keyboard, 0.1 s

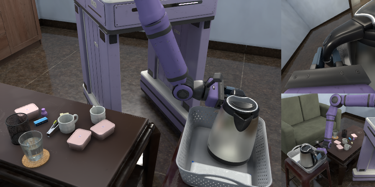R 339 523 819, 98 13 -12, -16 32 -94, 24. Camera 1213, 0 53 85, 100 0 0

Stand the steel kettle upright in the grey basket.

> x24
